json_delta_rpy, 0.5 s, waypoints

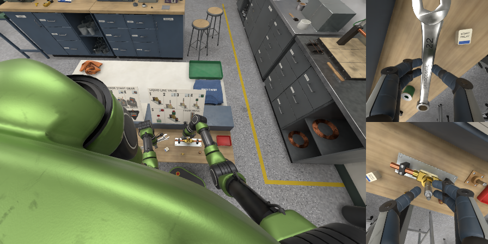R 394 150 907, 1 -1 -100, 80 -59 1, 22, tips 0 -21 145, 12 18 146, -12 19 146. L 240 371 874, 8 13 -99, -58 -80 -16, 16, tips 0 17 145, 12 -17 146, -12 -16 146. Base. Head 29 63. Camera 88 32 1817, 40 22 -89, 48 -88 0

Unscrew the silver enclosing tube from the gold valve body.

{"right": {"position": {"x": 1.9, "y": 0.2, "z": 0.5}, "rotation": {"roll": 0.6, "pitch": 0.2, "yaw": -69.3}, "grip": 0.11, "thumb": {"thumb_x": 0.0, "thumb_y": 4.5, "thumb_z": 0.2}, "index": {"index_x": 0.0, "index_y": -3.7, "index_z": 0.6}, "middle": {"middle_x": 0.0, "middle_y": -4.8, "middle_z": 0.1}}, "left": {"position": {"x": -0.1, "y": 0.0, "z": 0.7}, "grip": 0.01, "thumb": {"thumb_x": 0.0, "thumb_y": -28.3, "thumb_z": -15.0}, "index": {"index_x": 0.0, "index_y": 21.7, "index_z": -9.5}, "middle": {"middle_x": 0.0, "middle_y": 23.6, "middle_z": -11.1}}, "base": {"forward": 0.0, "left": -0.1, "turn_left": 0.0}}
